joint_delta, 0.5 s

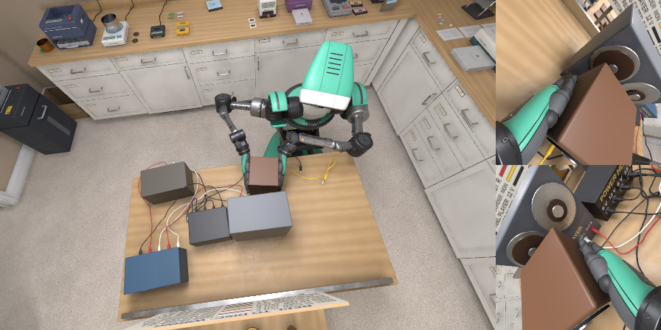R joints 124 117 -83 134 101 -52 104, 474 -334 131, 52 80 -29, 62 -59 -51, 28, tips 54 105 74, 26 143 97, 4 153 102, -19 142 100, -40 122 85. L joints 112 -10 -77 92 45 -76 173, 475 -319 133, 23 -93 -30, -75 -36 55, 27, tips 52 -105 75, 26 -143 97, 5 -152 104, -18 -145 98, -40 -122 86. Torso joints 105. Base. Camera 870 -391 1110, -43 0 -90, 10 99 -5

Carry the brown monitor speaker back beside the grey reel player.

R509535510531520488494501t502499501i500500500m500499501r500500500l500500499 L484476517516478466507499t500500500i501499499m499503503r500500500l500500500 B500500500
